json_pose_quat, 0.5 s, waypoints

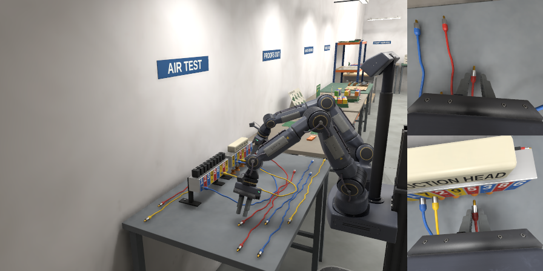R 627 -53 124, 43 -1 -90, -3 -100 0, 13. L 452 518 54, 9 41 -91, 98 -21 0, 24. Base. Camera -42 1629 746, 50 -82 -27, -86 -51 -4
{"right": {"position": [0.627, -0.053, 0.124], "rotation": [0.004, 0.975, -0.014, 0.221], "gripper": 0.013}, "left": {"position": [0.452, 0.518, 0.054], "rotation": [0.137, -0.761, -0.612, -0.167], "gripper": 0.024}, "base": [0.000, 0.000, 0.000]}

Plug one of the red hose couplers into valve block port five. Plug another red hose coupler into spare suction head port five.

{"right": {"position": [0.638, -0.053, 0.108], "rotation": [-0.001, 0.976, -0.001, 0.218], "gripper": 0.000}, "left": {"position": [0.450, 0.520, 0.051], "rotation": [0.138, -0.757, -0.617, -0.165]}}
